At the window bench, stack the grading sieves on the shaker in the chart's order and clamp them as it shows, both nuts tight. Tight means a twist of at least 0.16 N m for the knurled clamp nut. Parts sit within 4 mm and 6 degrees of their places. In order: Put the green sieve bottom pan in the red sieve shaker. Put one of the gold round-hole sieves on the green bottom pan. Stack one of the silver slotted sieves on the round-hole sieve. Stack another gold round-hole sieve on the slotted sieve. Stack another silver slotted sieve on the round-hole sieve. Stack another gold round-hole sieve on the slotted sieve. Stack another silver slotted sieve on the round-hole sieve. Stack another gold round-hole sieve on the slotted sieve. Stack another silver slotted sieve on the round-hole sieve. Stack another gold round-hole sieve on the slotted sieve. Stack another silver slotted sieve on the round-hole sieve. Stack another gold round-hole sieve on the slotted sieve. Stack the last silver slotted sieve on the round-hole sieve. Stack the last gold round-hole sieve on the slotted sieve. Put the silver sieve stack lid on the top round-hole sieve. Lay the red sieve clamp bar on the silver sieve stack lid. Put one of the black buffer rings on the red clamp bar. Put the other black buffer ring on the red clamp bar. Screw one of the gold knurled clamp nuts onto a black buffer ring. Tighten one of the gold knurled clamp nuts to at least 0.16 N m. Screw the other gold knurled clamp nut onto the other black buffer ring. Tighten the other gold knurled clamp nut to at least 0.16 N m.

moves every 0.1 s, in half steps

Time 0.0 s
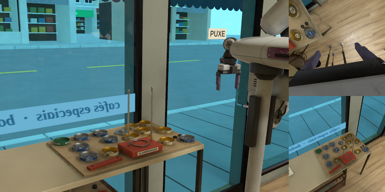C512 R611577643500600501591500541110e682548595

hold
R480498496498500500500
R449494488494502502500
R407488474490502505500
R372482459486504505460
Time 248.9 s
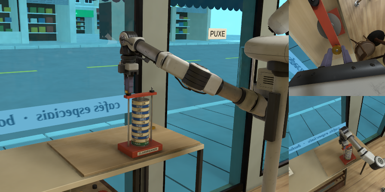C512 R484571587501600500534500406029e549544533

R500500500500616500500
R500500500500616500500
R500500500500618502500
R500500500500618502500
R500500500500616500500
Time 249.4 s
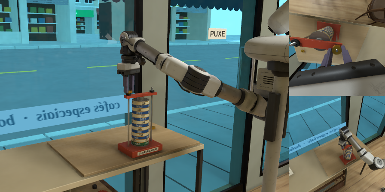C512 R484571587500600500437500422029e548547533

R500500500498616500500
R500500500500616500500e502496500
R500500500500618500500
R500500500500618500500
R500500500500618500500
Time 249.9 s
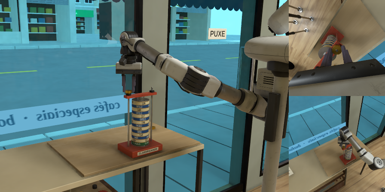C512 R484571587500600500401500514029e548547533

R500500500500616500500
R500500500500614500500
R500500500500606500500e504490496
R500500500500592500500
R500500500500572500500
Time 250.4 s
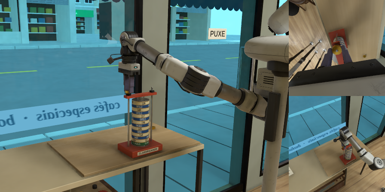C512 R484571587500600500450500587029e548547533

R500500500500554500500
R500500500500542500500
R500500500500536500500
R500500500500528500500
R500500500500522500500
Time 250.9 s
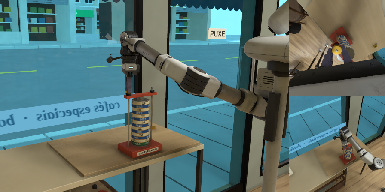C512 R484571587500600500480500598029e548548533

R500500500500516500500
R500500500500512500500
R500500500500508500500
R500500500500508500500
R500500500500508500500
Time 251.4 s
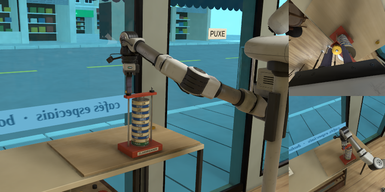C512 R484571587500600500488500599029e548548533

R500500500500508500500
R500500500500510500500
R500500500500510500500
R500500500500508500500
R500500500500498500500
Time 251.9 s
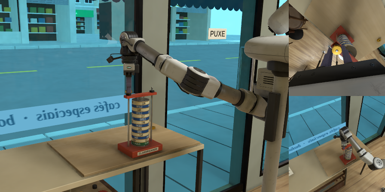C512 R484571587500600500493500600029e548548533

hold
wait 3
R500498500500500500515
R500496500498500500513
hold
R500496500
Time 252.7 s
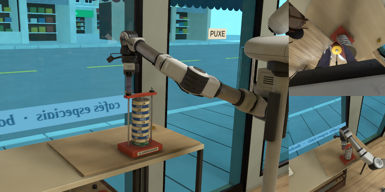C512 R484570587500600499492501600044e548548534

hold
hold
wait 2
R500492500
R500482500
R500474500
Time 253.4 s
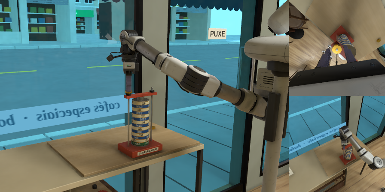C512 R484569587500600499492501600042e548547535

R502472504
R508476525500496500500
R516484549500492500500
R525498578500488500500
R532512596500486500504
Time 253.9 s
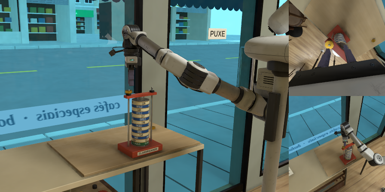C512 R487564596500600499487501599042e548544541

R535524603500486500500
R533532602500484500500
R533538602502484500500
R533544600502484500500
R532550596500484500500
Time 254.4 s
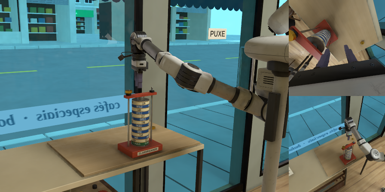C512 R495572622500600500473500596046e545547554

R532552594500486500500
R532556592500486500500
R530558590502484500500
R530562588502484500500
R529566586500486500500
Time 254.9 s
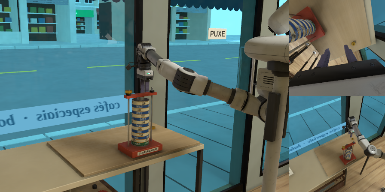C512 R503587645500600500460501592046e544553569

R531568586500486502500
R531568584500484502500
R529570580502484500500
R527576576502486500500
R526582572500488500500
